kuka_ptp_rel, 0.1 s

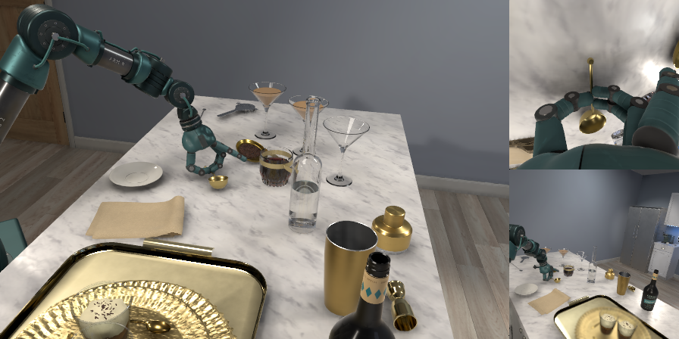R joints -3 31 97 18 35 0, 657 -57 15, 26 -24 -93, 95 -13 30, 0, tips 0 -11 128, 35 95 136, 12 5 130, -12 5 130, -35 97 134. Camera 89 -1104 645, 50 73 -46, 83 -55 3

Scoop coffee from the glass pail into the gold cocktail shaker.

PTP_REL {A1 0.26, A2 -0.18, A3 0.21, A4 -0.58, A5 -0.27, A6 0.24}
SET_middle({middle_x 0.0, middle_y -1.4, middle_z -0.5})
SET_little({little_x 0.0, little_y -2.1, little_z 1.1})
